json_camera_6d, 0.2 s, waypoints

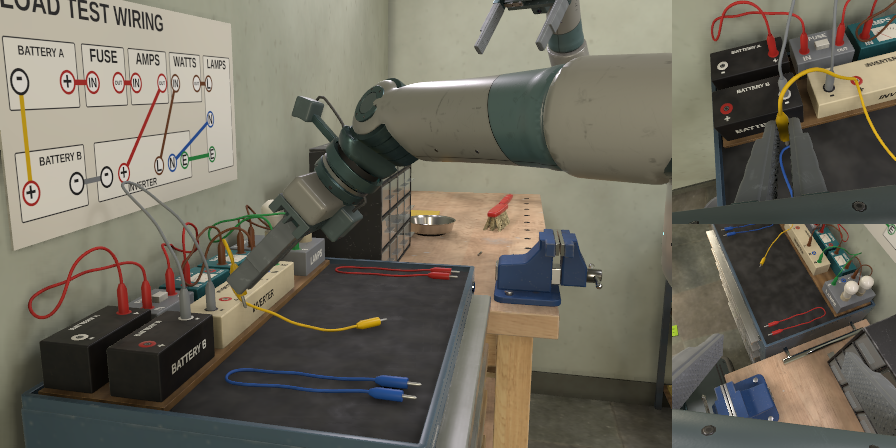R 347 -358 1322, -45 84 -29, -69 -13 71, 128. L -107 63 779, -65 64 41, 38 -19 91, 11. Base. Camera 344, -1 -98 -20
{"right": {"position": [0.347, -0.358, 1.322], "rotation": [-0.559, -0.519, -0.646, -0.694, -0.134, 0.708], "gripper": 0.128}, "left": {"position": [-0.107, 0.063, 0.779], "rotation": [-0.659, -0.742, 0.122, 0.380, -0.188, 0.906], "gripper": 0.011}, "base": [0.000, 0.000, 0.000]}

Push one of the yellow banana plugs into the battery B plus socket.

{"right": {"position": [0.347, -0.358, 1.322], "rotation": [-0.559, -0.519, -0.646, -0.693, -0.135, 0.708], "gripper": 0.128}, "left": {"position": [-0.166, 0.069, 0.740], "rotation": [-0.517, -0.854, 0.049, 0.387, -0.182, 0.904], "gripper": 0.000}, "base": [0.000, 0.000, 0.000]}
